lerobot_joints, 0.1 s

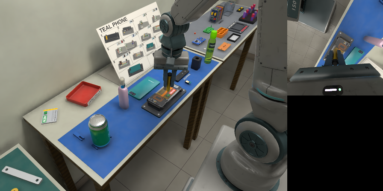R joints 21 10 -2 129 1 41 -144, 389 -144 858, 0 0 -100, 87 50 0, 14. Torso joints 404. Base. Camera 120 431 1359, 41 -62 -67, -84 -55 0
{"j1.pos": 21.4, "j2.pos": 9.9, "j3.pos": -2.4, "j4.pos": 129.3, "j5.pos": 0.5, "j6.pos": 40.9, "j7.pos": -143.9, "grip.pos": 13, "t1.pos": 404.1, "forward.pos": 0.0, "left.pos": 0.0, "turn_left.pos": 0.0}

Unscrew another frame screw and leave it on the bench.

{"j1.pos": 21.5, "j2.pos": 9.5, "j3.pos": -2.3, "j4.pos": 129.2, "j5.pos": 0.4, "j6.pos": 41.4, "j7.pos": -144.0, "grip.pos": 0, "t1.pos": 404.3, "forward.pos": 0.1, "left.pos": 0.0, "turn_left.pos": 0.0}
